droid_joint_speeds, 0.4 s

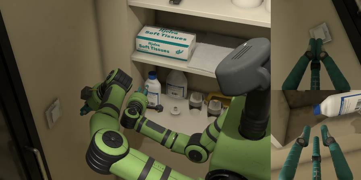R joints 25 -6 3 81 96 83 137, 532 -412 232, 15 -97 -18, -44 10 -89, 26. L joints 111 7 -99 86 -109 77 -98, 596 -44 406, 65 -1 -76, 1 100 -1, 2. Torso joints 887. Camera 26 732 1276, 33 -69 -64, -92 -40 -5

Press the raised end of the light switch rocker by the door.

[-0.04, -0.09, -0.06, 0.02, -0.08, 0.06, 0.03, 0.09, -0.15, -0.16, -0.20, -0.26, -0.52, -0.28, 0.18, 1.00, 0.000]
